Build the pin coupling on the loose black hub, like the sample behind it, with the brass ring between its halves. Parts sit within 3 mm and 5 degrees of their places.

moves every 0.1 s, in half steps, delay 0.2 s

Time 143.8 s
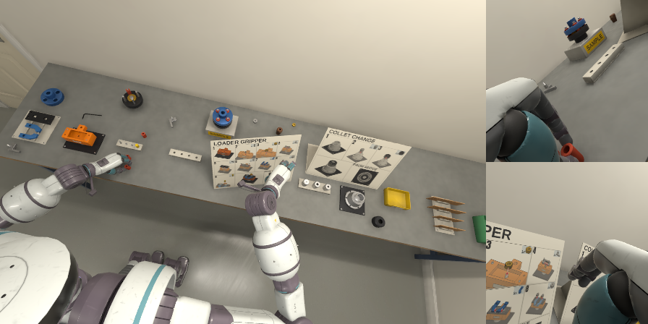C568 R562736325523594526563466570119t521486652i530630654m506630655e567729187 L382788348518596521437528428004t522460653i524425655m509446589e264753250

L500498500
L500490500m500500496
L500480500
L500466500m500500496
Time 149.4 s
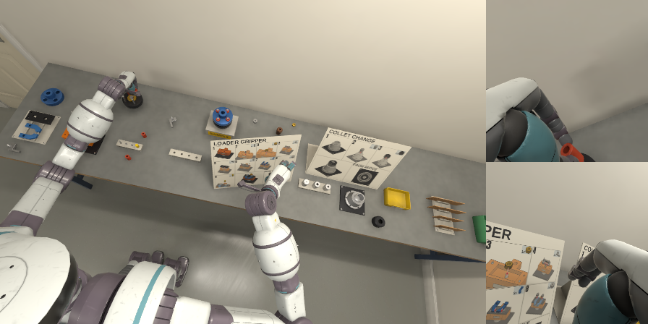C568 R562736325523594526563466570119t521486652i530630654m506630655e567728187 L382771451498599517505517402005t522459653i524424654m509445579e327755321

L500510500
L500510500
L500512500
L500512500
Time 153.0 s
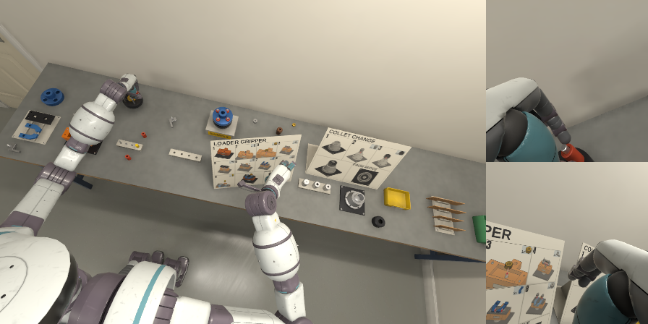C568 R562736325523594526563466570119t521486652i530630654m506630655e567728187 L383775451498599517505517402014t522466653i523418655m509446592e327757320

L500444500
L500446500
L502460500
L502476500
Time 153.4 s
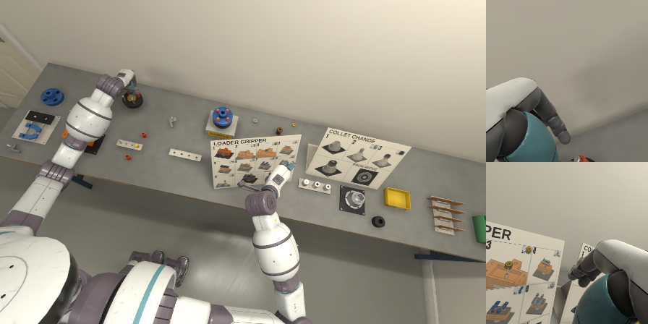C568 R562736325523594526563466570119t521486652i530630654m506630655e567728187 L382767451498598517505517402014t522466653i523418655m509446592e327754322

hold
hold
hold
L499500487t500502501i500499500
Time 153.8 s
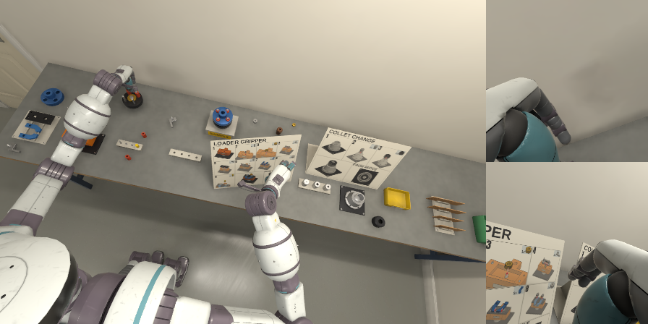C568 R562736325523594526563466570119t521486652i530630654m506630655e567728187 L383761451498599517505517402014t522466653i523418655m509446592e327752324

L498498473500502500500t500505501i500496500
L495496453504506501500
L495492437506508499500t500503500
L493496420508510500500e441530446
L493494410511512499500e435530439
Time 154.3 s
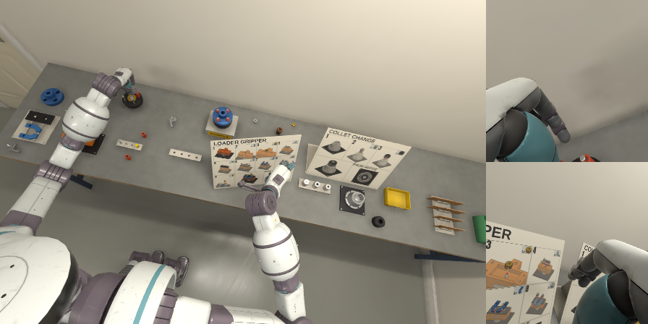C568 R562736325523594526563466570119t521486652i530630654m506630655e567729187 L382761446498598518503518402019t521469654i523415655m509446592e324755321

L491494401509512498500e432528434
L491496395504512499500
L492496391502514499500
L492498391500514500500
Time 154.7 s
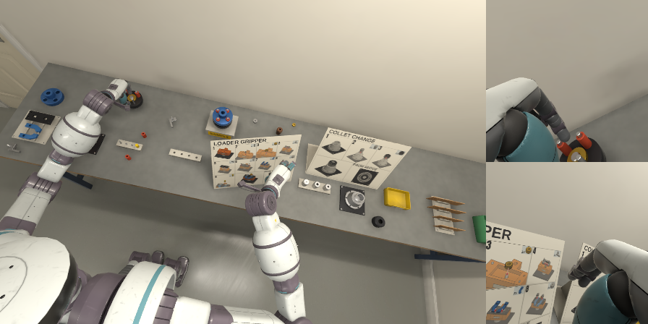C568 R562736325523594526563466570119t521486652i530630654m506630655e567729187 L381759431499597525497525403021t521471654i523414655m509446592e311761308

L491502393498514500500
L491508393498514500500
L491516395500514498500e436502426
L491526395500512500500e437500423
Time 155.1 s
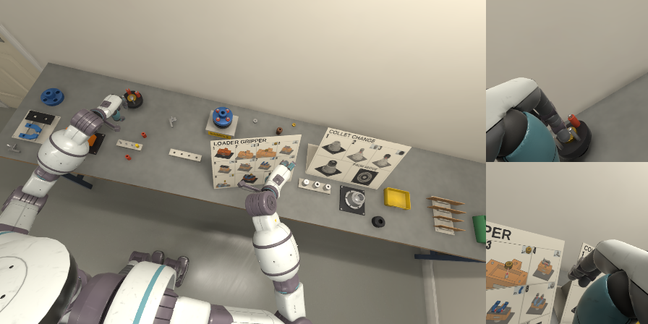C568 R562736325523594526563466570119t521486652i530630654m506630655e567729187 L379759405503596528487528405021t521471654i523414655m509446592e299765294

L490534399498512500500
L491538401496514499500
L493540410496514499500
L494538422496512501500
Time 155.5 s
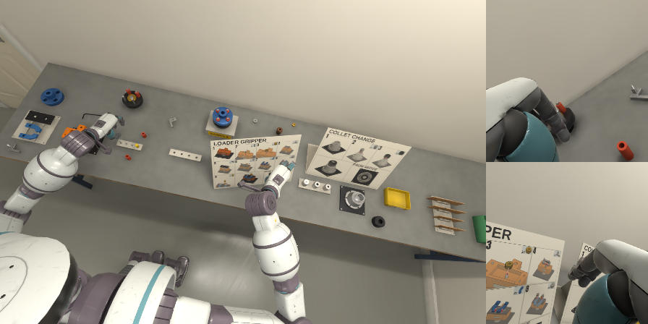C568 R562736325523594526563466570119t521486652i530630654m506630655e567729187 L377763384505596528479529407021t521471654i523414655m509446592e286765278

L495536437496508501500
L496530450498506500500
L496522464498506500500
L498514475
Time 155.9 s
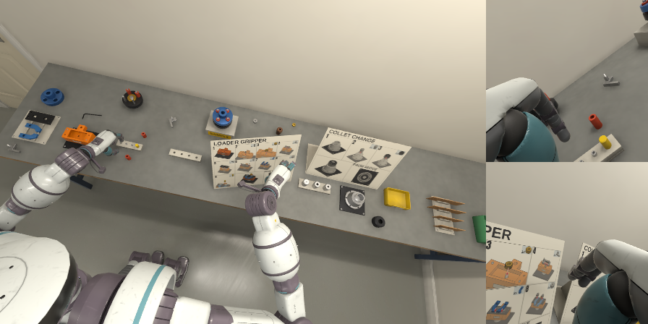C568 R562736325523594526563466570119t521486652i530630654m506630655e567729187 L376771367507596526471527408021t521471654i523414655m509446592e277764263

L499508489500502500500
hold
hold
hold
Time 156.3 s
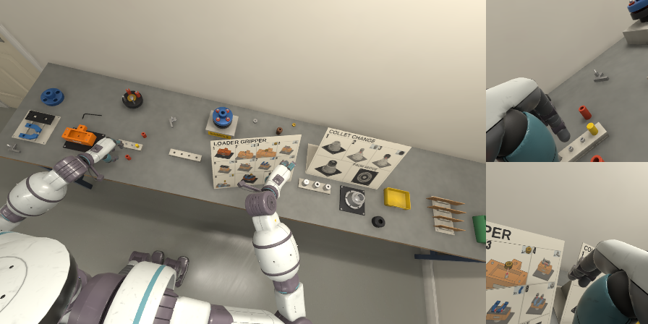C568 R562736325523594526563466570119t521486652i530630654m506630655e567729187 L376774361508596526469527409021t521471654i523414655m509446592e274763257

L509512498
L519524498
L525536498
L523540498500500498500
